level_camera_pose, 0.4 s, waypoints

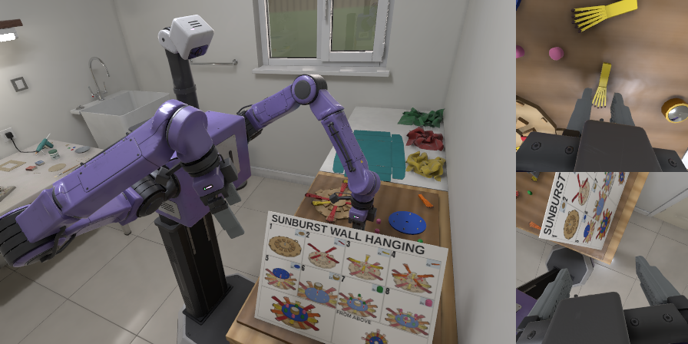R -84 386 478, 31 95 3, 11 0 -99, 94. L 276 741 766, 0 100 0, -54 0 -84, 30. Base. Camera 791, -5 52 85, 100 9 0
R479596370531595503511500401094 L569685441500600500446500416030 B500500500

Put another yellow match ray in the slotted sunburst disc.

L569691442
